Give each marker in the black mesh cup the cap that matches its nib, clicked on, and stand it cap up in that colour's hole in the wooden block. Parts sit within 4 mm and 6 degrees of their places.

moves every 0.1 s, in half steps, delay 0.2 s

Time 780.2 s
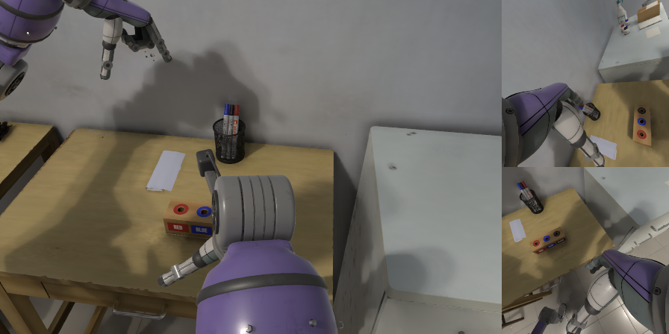C540 R482627340424564504559567546096t515488623i524605624m506606625r490540566e504607257 L452590427500600500418500443072t515512623i516395624m506457574r490460566e382595432

R440464517478520581500e500516513
R451452521475520584500e500516516
R462444523470520587500e498520514
R478436526467518588500e498518514
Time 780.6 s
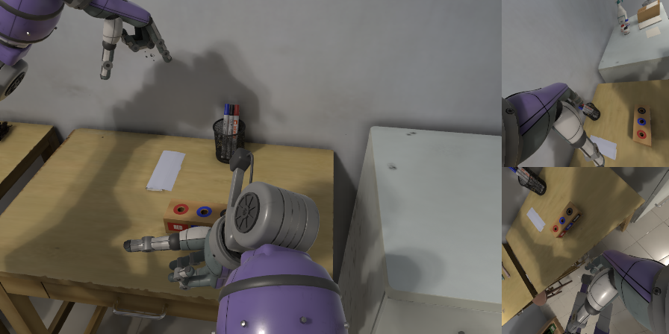C540 R468618344402515511518594529096t515488623i524605624m506606625r490540566e504610260 L452590427500600500418500443072t515512623i516394624m506457574r490460566e382595432

R494432529464518591500e497520513
R513430535459516594500e497522513
R531434537458512595500e497520513
R550438540456508597500e495522515
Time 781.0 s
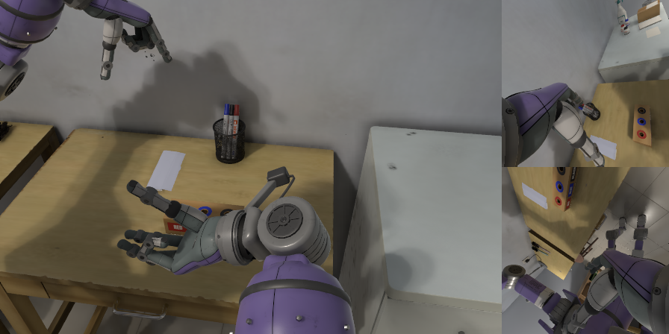C540 R464604350410464525465593509096t515488623i524605624m506606625r490540566e504613262 L452590427500600500418500443072t515512623i516394624m506457574r490460566e382594432

R559450542451502597500e495522515
R550466546441490597500e497516516
R531484550428476599500e500508518
R515500553422462599500e500502518
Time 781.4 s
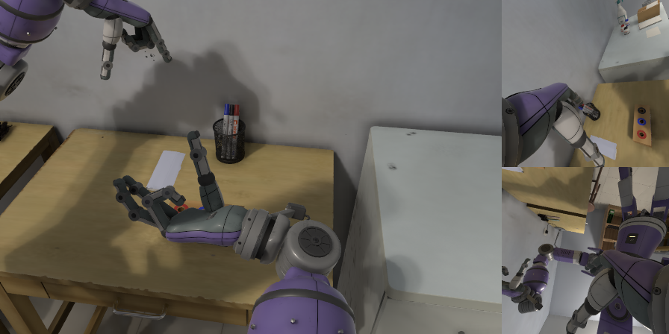C540 R475590359452427549413548488096t515488623i524605624m506606625r490540566e503617265 L452590427500600500418500443072t515512623i516394624m506457574r490460566e382595432

R511516554420454602500e501500520
R513528553424450601500e501500520
R511530546434450599500e501500520
R507518532452452596500e501498520
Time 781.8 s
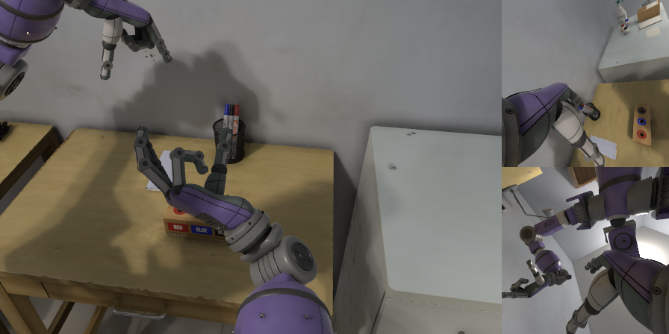C540 R482591373487447584420456460096t515488623i524605624m506606625r490540566e503618270 L452590427500600500418500443072t515512623i516394624m506457574r490460566e382595432

R506510521467458590500e501500517
R511510518477464585500e501500517
R516518519478468584500e500500518
R519528521479472582500e500500516
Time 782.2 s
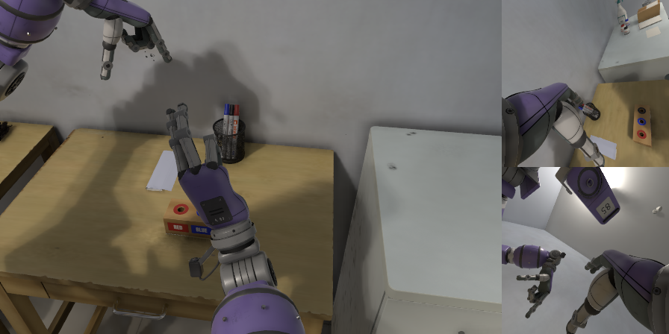C540 R483596379485467593474410464096t515488623i524605624m506606625r490540566e503618273 L452590427500600500418500443072t515512623i516394624m506457574r490460566e382595432

R519540521479476580500e500500516
R519550521479480577500e500498516
R518558518479484574500e501496514
R517564517478488568500e500498513
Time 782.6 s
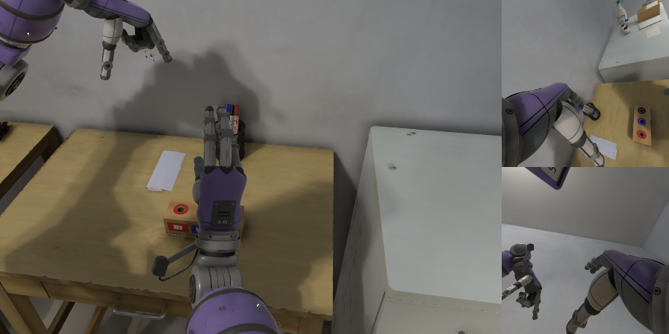C540 R486601384483472594537409480096t515488623i524605624m506606625r490540566e503618277 L452590427500600500417500443072t515512623i516394624m506457574r490460566e382595432

R515570513479492564500e500498513
R511570509480494560500e500498513
R508574507480496557500e501498511
R506570502481498550500e499496510
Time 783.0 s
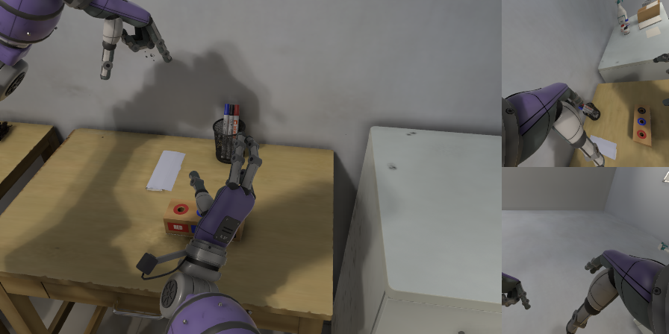C540 R490617387486479597582442499096t515488623i524605624m506606625r490540566e503617280 L452590427500600500417500443072t515512623i516394624m506457574r490460566e382595432

R501568498482500545500e499496510
R500566494483502541500e501498508
R498562493483504535500e501498508
R498552493485504529500e500498506
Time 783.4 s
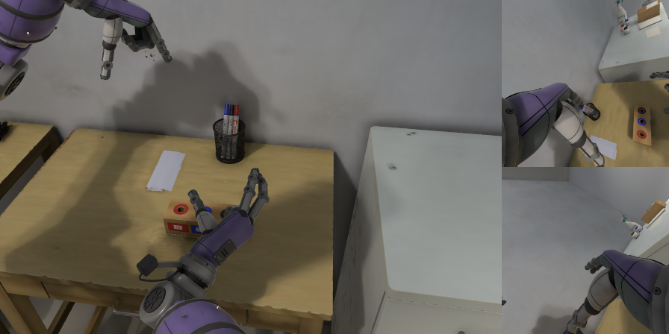C540 R491632388491487599597476505096t515488623i524605624m506606625r490540566e503617282 L452590427500600500418500443072t515512623i516394624m506457574r490460566e382595432

R499544492486504525500e500496506
R498540490489504522500e499500504
R497532492491504516500e499500504
R498522493492502512500e500498503
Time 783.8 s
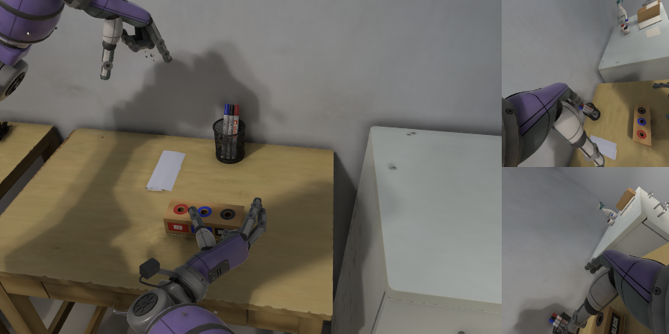C540 R491643386496496600600497504096t515488623i524605624m506606625r490540566e503616284 L452590427500600500418500443072t515512623i516395624m506457574r490460566e382595432

R500514497496502507500e500496506
Re500498503
R500502500499500502500
hold
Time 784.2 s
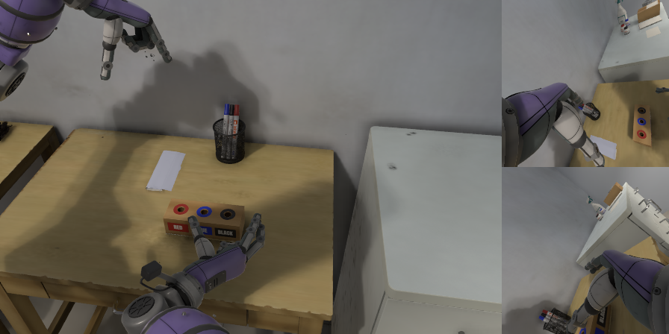C540 R491648385498500600600505502096t515488623i524605624m506606625r490540566e503616284 L452590427500600500417500444072t515512623i516394624m506457574r490460566e382594432

hold
R499500502i500498501 L502502501
R498510511t500506501i500491501m500494500 L509516511497496497500t500494501i500505501e486502501
R500522521501500498500t500511501i500486501m500488500 L517534523495492496500t500489501i500511501e472504502
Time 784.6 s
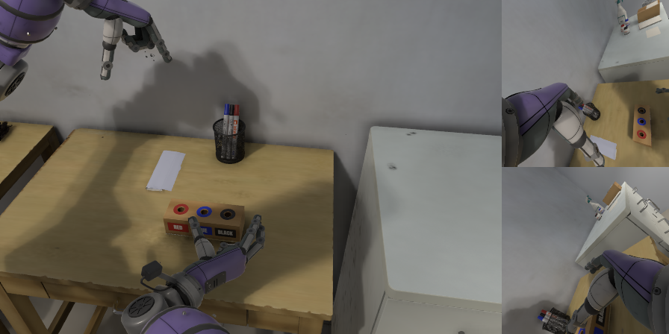C540 R491648385498500600600506502096t515488623i524605624m506606625r490540566e503616284 L452590427500600500417500443072t515512623i516394624m506457574r490460566e382595432

R500524524t500511501i500488500m500488500 L528554538494488492500t500489501i500511501e465504501
R500520521t500513500i500490499m500488500 L536566547491486489500t500487500i500512500e467518501
R500512513t500513500i500489500m500488500 L541574551489484488500t500487500i500513500e480530499
Rt500513500i500488500m500488500 L542576552489482488500t500487500i500513500e494540498
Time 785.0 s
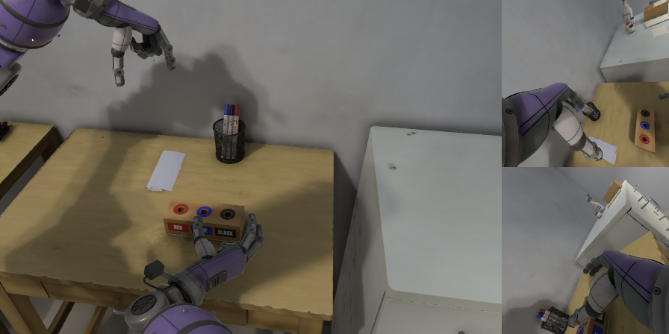C540 R491652389498500600600505502079t515499624i524591625m506595625r490540566e502619289 L456598432504600496421501438055t515501624i516406625m506457574r490460566e376596433

Rt500513500i500487500m500488500 L544578553489482488500t500486500i500513500e501544496
Rt500511500i500488500m500488500 L544580553490482487500t500488500i500512500
Rt500510500i500489500m500488500 L544578553490482487500t500490500i500512500
Rt500509500i500495500m500489500 L542578552489482488500t500492500i500511500
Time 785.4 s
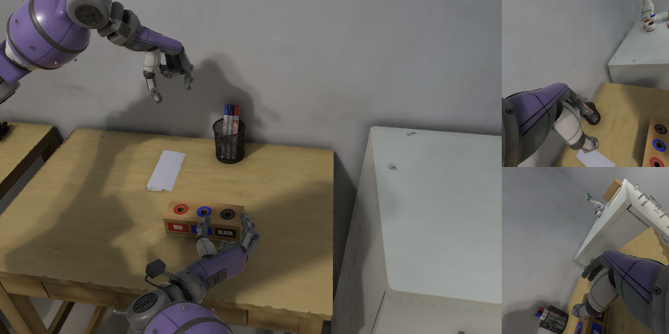C540 R491653390498500600600505502049t515515624i524576625m506580625r490540566e501619289 L466614443513599489430501429031t515485624i516422625m506457574r490460566e376605432

Rt500508500i500496500m500495500 L542578552489482488500t500491500i500504500
Rt500503500m500496500 L542580552490480487500t500496500i499504500
Rt500499500i500499500m500499500 L542576549492482488500t500497500i499503500
Rt501508498i500495499m500494498r500500499 L539568544491484489500t500496499i500505499
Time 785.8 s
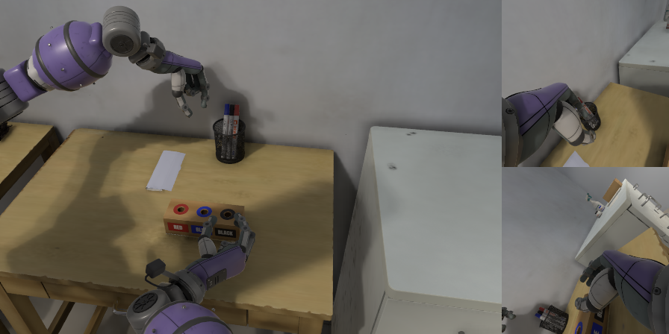C540 R491653390498500600600505502028t515525624i524568625m506568625r490540566e501619289 L475630454523596483439501420015t515474624i516433625m506457574r490460566e379612430

Rt500502500i500499500m500499500r500500501 L530554536494488492500t502478493i504521493m500500498r500500498
Rt500508498i500496499m500497499r500500499 L520536525495490493500t500497499i500503499m500500501r499500500
Rt499498501i500502501m500502501r500500501 L511516512t501487496i502513496m500500498r500500498
Lt499510503i498489503m500500501r500500501
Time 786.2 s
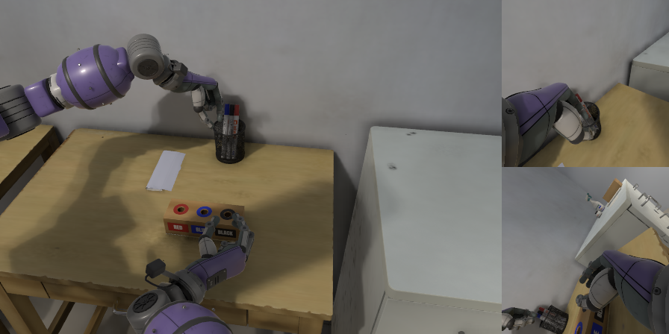C540 R491653390498500600600505502020t516529624i524565625m506564624r490540566e501619289 L482642461530593481447499415004t516468623i516440624m506457574r490460566e384617428

Rt500496501 Li498491503
Ri500501500 L500500500
Li499496501
hold
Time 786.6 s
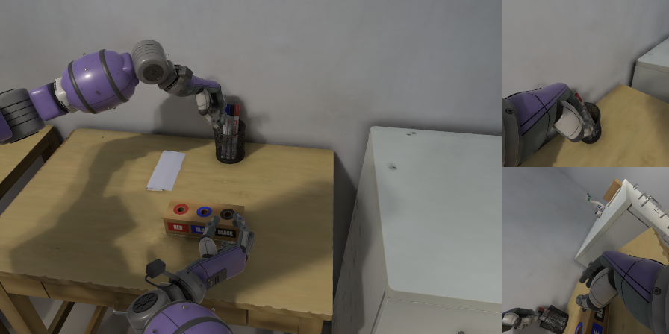C540 R491653390498500600600505502024t515528624i524566626m506566625r490540566e501619289 L483644463532593480449499414003t516466623i516440624m506457574r490460565e385618428

hold
hold
L500520500
L500538500501500498500t500495499i500504499m500500499r500500499
L502544501t500498500i500501500m500500501r500500501
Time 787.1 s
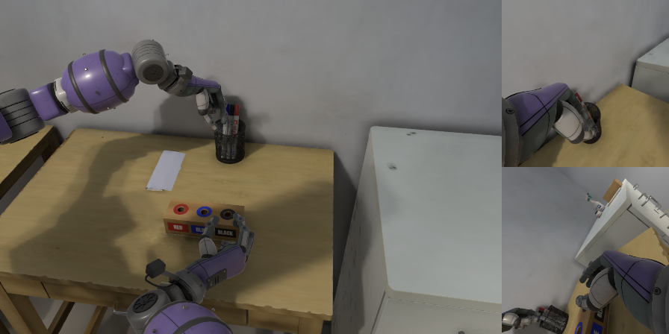C540 R491653390498500600600505502025t515527624i524567626m506566625r490540567e501619289 L483645463532593481449500414009t515471624i515436625m506457574r490460566e385618428

L502536501t499496500i500504500m500500501e494508498
L500522500m500500501r500500501
Lt500497500i501504500
Lt500497500i500504500
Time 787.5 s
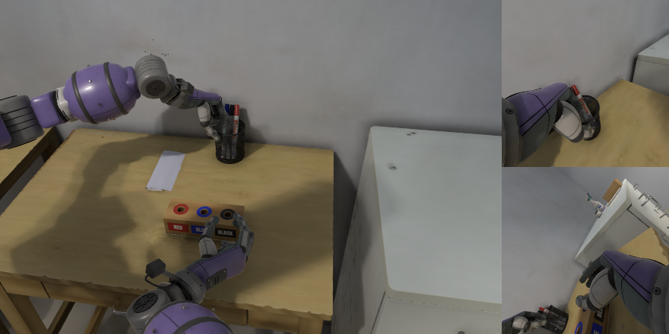C540 R491653390498500600600505502025t515527624i524567626m506566625r490540567e501619289 L483653463533593481449500414004t515467624i516440625m506457575r490460567e384621427

Lt500497500i500504500
Lt500497500i500504500
Lt500497500i500504500
Lt500497500i500504500
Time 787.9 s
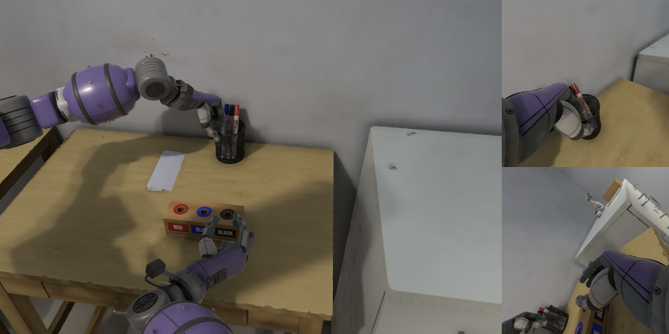C540 R491653390498500600600505502025t515527624i524567626m506566625r490540567e501619289 L483653463533593481449500414000t515463624i516444625m506457575r490460567e384621427

Lt500497501i501504500
Lt500497501i500500499
L500498497t500499499i500503499m500500499r500500499
L501496493500498500500t501495498i501507498m500500497r500500497
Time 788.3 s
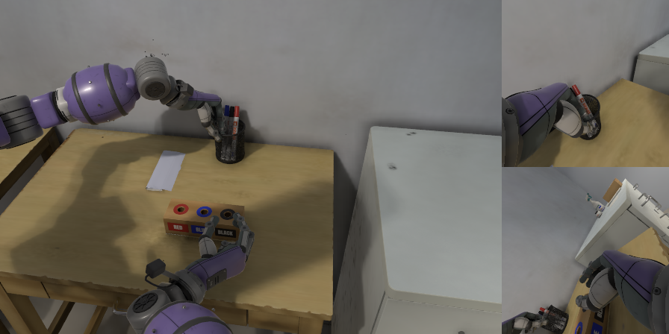C540 R491653390498500600600505502025t515527624i524567626m506566625r490540567e501619289 L483653463533593481449500414000t515461625i516446626m506457575r490460567e384621427

L502496489500494500500
L502496486500490500500t501494498i501507498m500500497r500500497
L500498482500490500500m500500497r500500497
L500500482500490500500m500500497r500500497
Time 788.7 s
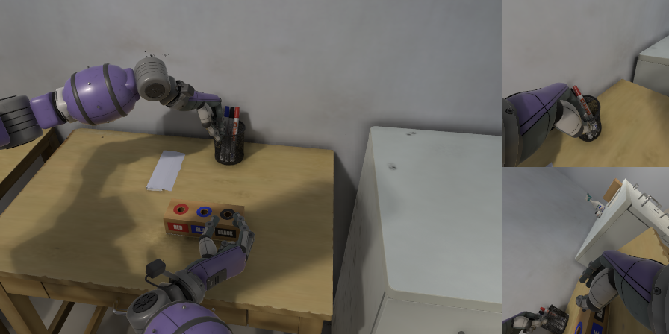C540 R491653390498500600600505502025t515527624i524567626m506566625r490540567e501619289 L483653461533593482453500412000t515461624i517448626m506457572r490460564e384621427

L500500482500488500500m500500497
L502500483500488500500m500500497r500499498
L500500482500488500500
L500500482500490500500
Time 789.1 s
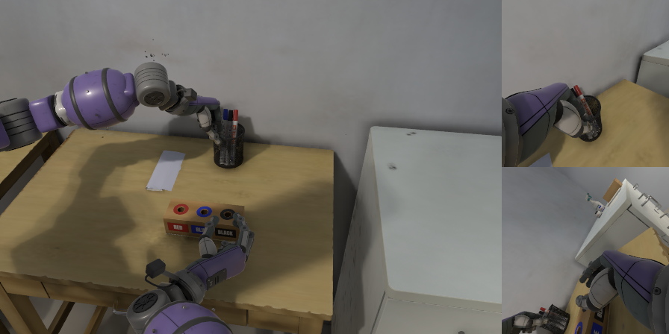C540 R491653390498500600600505502025t515527624i524567626m506566625r490540567e501619289 L483653458535593485459501409000t515461624i517448626m506456568r490460561e383622427

L502500483499490502500
L502504486499492502500
L501504490
L500504494500498500500
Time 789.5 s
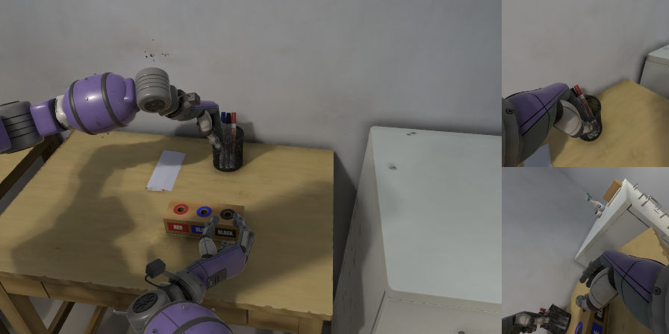C540 R491653390498500600600505502025t515527624i524567626m506566625r490540567e501619289 L484653454536593487466500406000t515461624i517448626m506456567r490459560e384623426

hold
hold
Lt501495499i501504499r500499499
Lt500498499i500502499r500500499
L500500500t500501500i500499500r500501500
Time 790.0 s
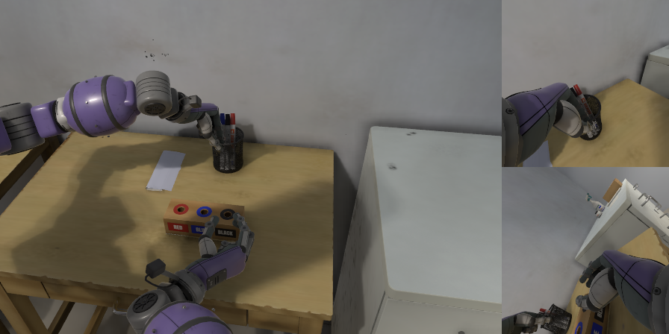C540 R491653390498500600600505502025t515527624i524567626m506566625r490540567e501619289 L484653453536593488468500405000t515461624i517448626m506456567r490459559e384624426

Lr500501501
Lt500501499i499496500r500500501
Lt500501499i499495500
Lt500503500i499492500
Lt500510500i498482499m500500504r500501503
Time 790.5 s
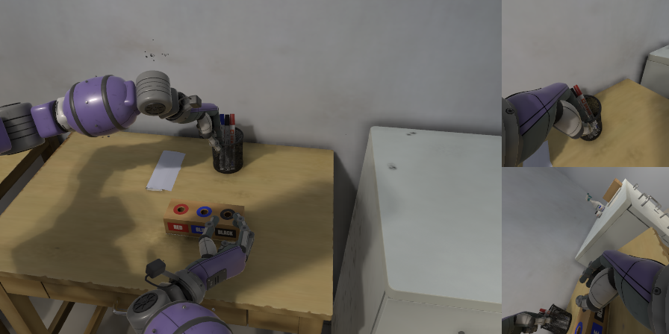C540 R491653390498500600600505502025t515527624i524567626m506566625r490540567e501619289 L484653453536593488468500405000t515464625i517449625m506456567r490459560e384624426

Lt500510500m500500505r500501504
Lt500506500i499490500m500500505r500501505
hold
Lm500500502r500500502
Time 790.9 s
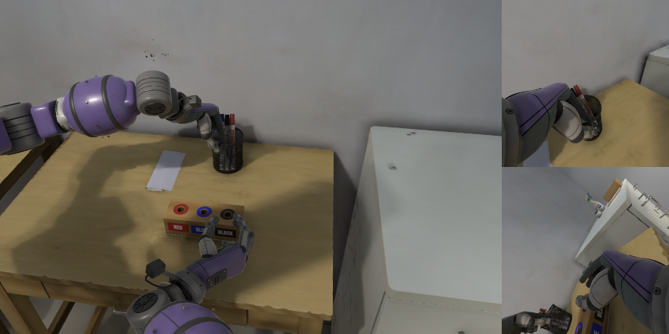C540 R491653390498500600600505502025t515527624i524567626m506566625r490540567e501619289 L484653453536593488468500405013t515473624i515434624m506457571r490460563e384624426

Lm500500502
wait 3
L500498500
L500480500
L500458500
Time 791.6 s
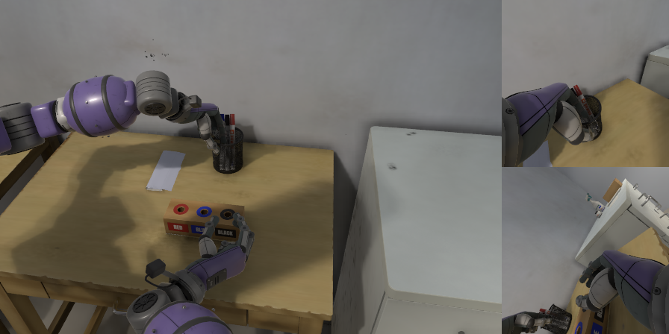C540 R491653390498500600600505502025t515527624i524567626m506566625r490540567e501619289 L484653453536593488468500405014t515474624i515433626m507457574r490460566e384624426

L496450507494492500500
L492454519490480499500
L489464528484472500500
L488470532482470500500
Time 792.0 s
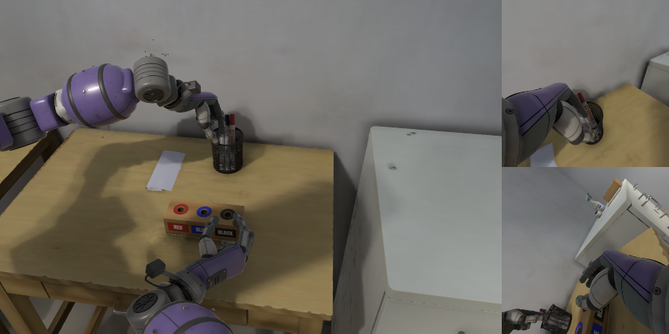C540 R491653390498500600600505502025t515527624i524567626m506566625r490540567e501619289 L483644455537592487474497403014t515474624i515433626m507457574r490460566e386621427

L488476532482468500500
L488478532482466500500
L488478532482466500500e521476503
L488478532482468500500
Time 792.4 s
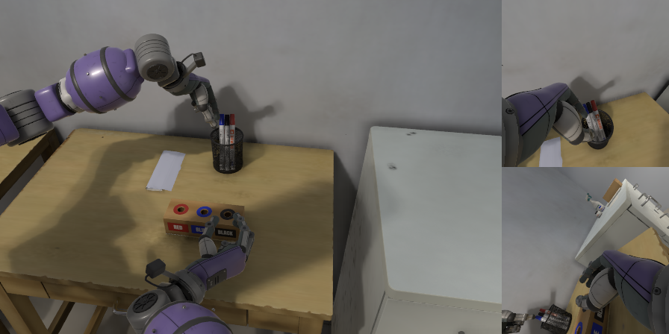C540 R491653390498500600600505502025t515527624i524567626m506566625r490540567e501619289 L481638462541590484497484401014t515474624i515433626m507457574r490460566e391617427

L488478532483468498500
L488478532483468498500
L488478532483468501500
L488478532483468501500
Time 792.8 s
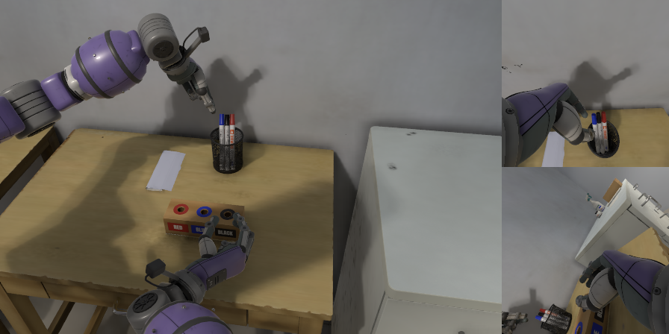C540 R491653390498500600600505502025t515527624i524567626m506566625r490540567e501619289 L478634468545588482517472406014t515474624i515433626m507457574r490460566e394614427

L494488529484470500500
L503504521486474498500
L512520510490482499500
L518528500
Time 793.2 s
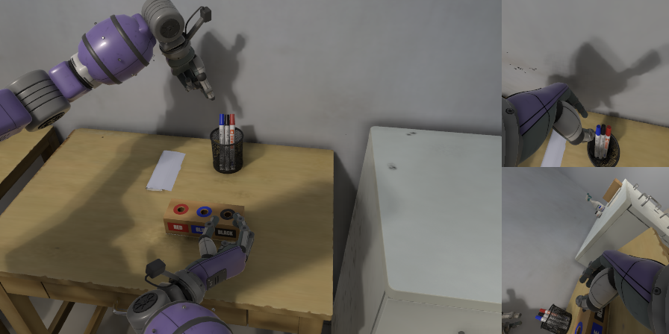C540 R491653390498500600600505502025t515527624i524567626m506566625r490540567e501619289 L477631474550585482539459417014t515474624i515433626m507457574r490460566e402608426

L514524496
hold
hold
L500500500
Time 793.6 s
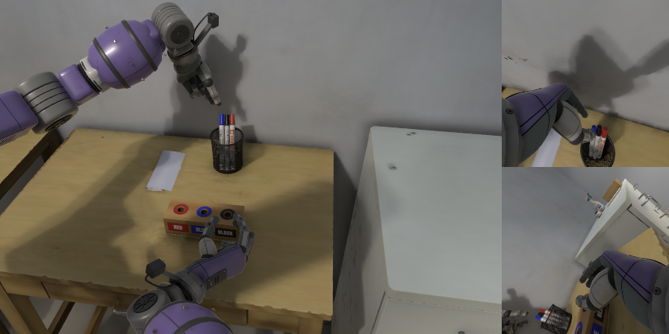C540 R491653390498500600600505502025t515527624i524567626m506566625r490540567e501619289 L480636474550585482541458419014t515474624i515433626m507457574r490460566e405609425

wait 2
L503508500496496505500
L505514497494490510500
L508518494492488512500
L508520494492488512500
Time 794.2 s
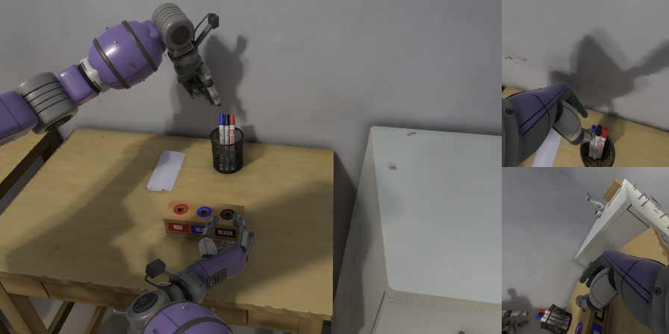C540 R491653390498500600600505502025t515527624i524567626m506566625r490540567e501619289 L480636474549585482542458420014t515474624i515433626m507457574r490460566e405608425

L510522495492490509500
L511526494495492506500t500497500i500503500
L512526495t500495500i500505500
L511524496i500506500
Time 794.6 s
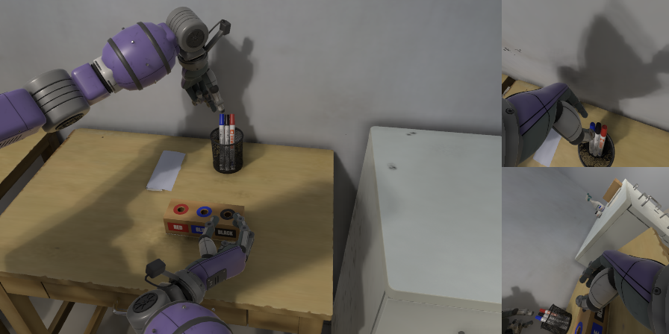C540 R491653390498500600600505502025t515527624i524567626m506566625r490540567e501619289 L481641473544588480552457426014t515474624i515433626m507457574r490460566e413605421

L505514497t500495500i500506500
Lt500496500i501506500
Lt500496500i501506500
Lt500496500i501506500
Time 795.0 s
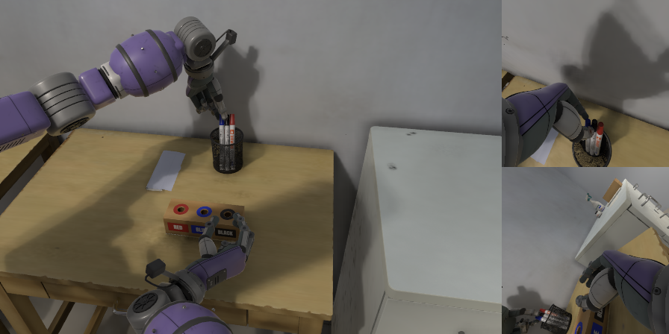C540 R491653390498500600600505502025t515527624i524567626m506566625r490540567e501619289 L483645472543588480554457428005t515468624i515439626m507457574r490460566e415607420

Lt500499500i500503500
Lt501495498i501506498m500500499r500500499
Lt501493498i501507497m500500497r500500497
Lt501490497i502508497
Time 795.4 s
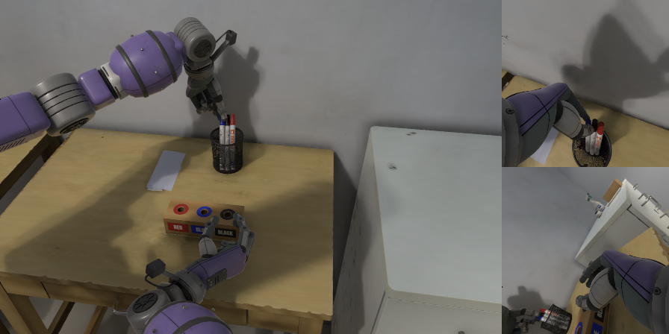C540 R491653390498500600600505502025t515527624i524567626m506566625r490540567e501619289 L483645472543588481554457428002t515467625i516443626m507457574r490460566e415607420

Li501508498m500500497r500500497
L500492500t501492498m500500497r500500497
L501478498503504500500m500500497
L501464496508508499500
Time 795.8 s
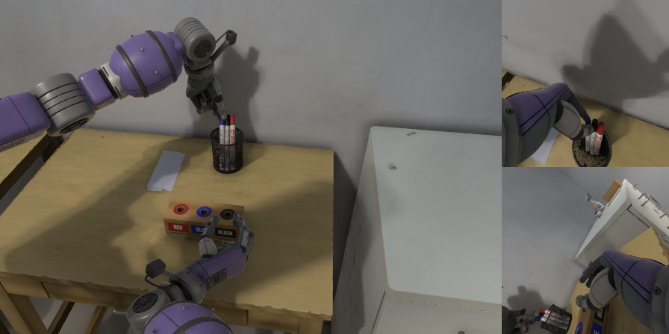C540 R491653390498500600600505502025t515527624i524567626m506566625r490540567e501619289 L483645472543588480554457428000t515465624i517443626m507457571r490460563e415607420

L501458493515512497500m500500497r500499498
L499454489520516496500
L499450486520518496500
L499448486520520496500e467498517
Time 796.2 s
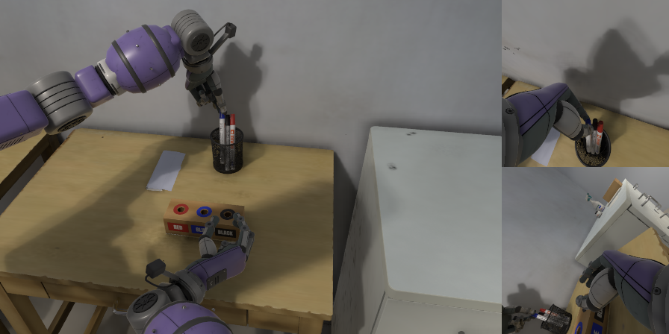C540 R491653390498500600600505502025t515527624i524567626m506566625r490540567e501619289 L484638471543589485548463421001t515466624i516444626m507456567r490459559e411607422

L500448484522522495500m500499499r500499499e467496517
L500448484522520495500e470496514
L500448484522520495500
L500448484522520495500
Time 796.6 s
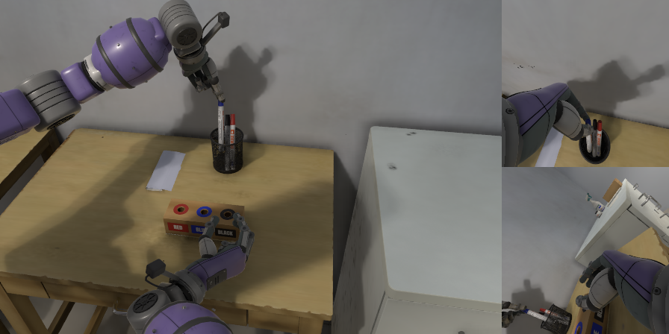C540 R491653390498500600600505502025t515527624i524567626m506566625r490540567e501619289 L483627468544589492535475410001t515466624i516444626m507456566r490458558e405607425

L499450483521520497500
L496460468517524496500
L492476445512530495500
L493494423510534495500
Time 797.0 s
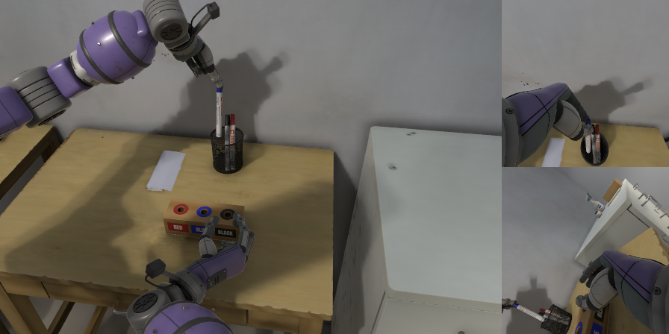C540 R491653390498500600600505502025t515527624i524567626m506566625r490540567e501619289 L483616465546589500521489403001t515466624i516444626m507455565r490458558e399606427

L499504412507534495500
L511514404504534495500e477518502
L524518402503532497500
L531522405503530497500
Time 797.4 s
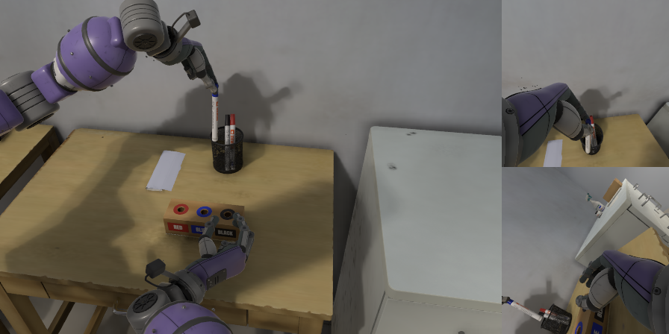C540 R491653390498500600600505502025t515527624i524567626m506566625r490540567e501619289 L482615451549587496500495400001t515466624i516444626m507455565r490458558e394610428

L535524401504530495500
L528522406503526497500
L520520406501520498500
L507518412501512498500e520514489
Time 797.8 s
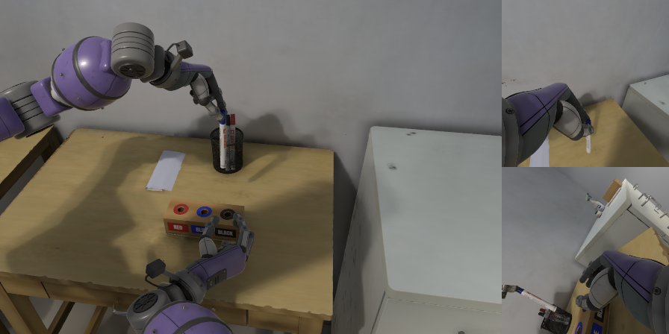C540 R491653390498500600600505502025t515527624i524567626m506566625r490540567e501619289 L489619427550586487475499403001t515466624i516444626m507455565r490458558e396616426

L497516418e519510490
L492518435
L494526461
L499524483
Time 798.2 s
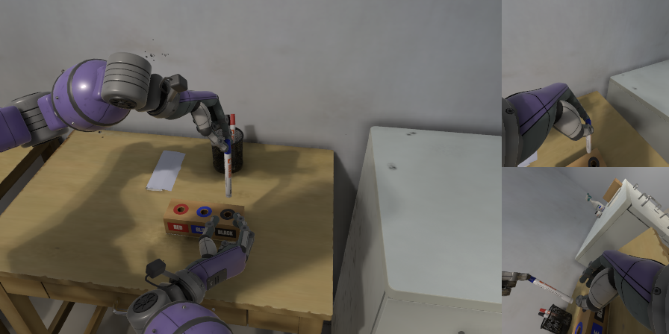C540 R491653390498500600600505502025t515527624i524567626m506566625r490540567e501619289 L490623411549586484468501405001t515466624i516444626m507455565r490458558e399618425

hold
hold
hold
hold
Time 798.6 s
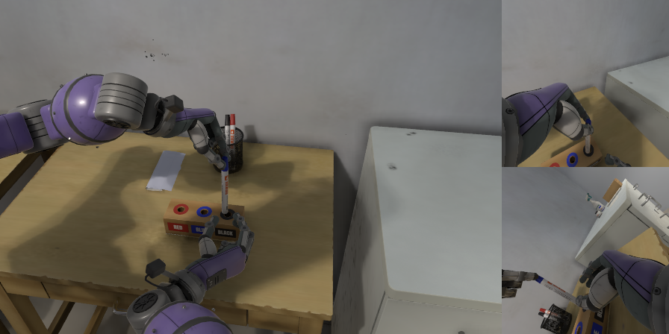C540 R491653390498500600600505502025t515527624i524567626m506566625r490540567e501619289 L489627406549586484468500405001t515466624i516444626m507455565r490458558e400621423

hold
hold
hold
hold
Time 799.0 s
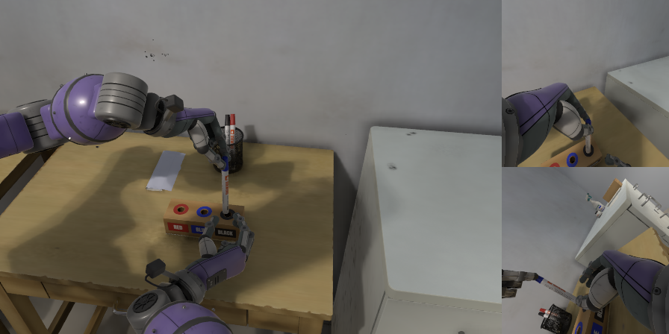C540 R491653390498500600600505502025t515527624i524567626m506566625r490540567e501619289 L489627406549586484468500405001t515466624i516444626m507455565r490458558e400621423

hold
L498504499503500497500
L498508499504500495500
L500510500504500495500
L500508500
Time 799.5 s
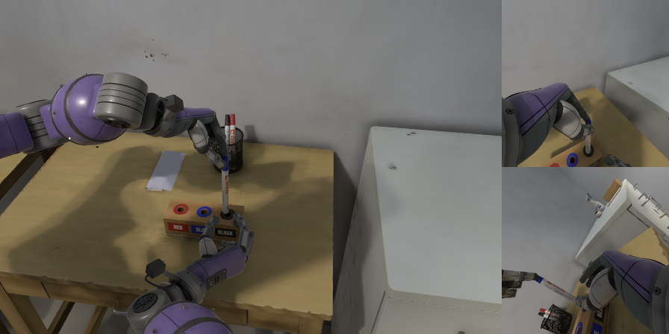C540 R491653390498500600600505502025t515527624i524567626m506566625r490540567e501619289 L489627406550585485468502405001t515466624i516444626m507455565r490458558e399621423

L500508500
L500506500
L500508500
L500510500
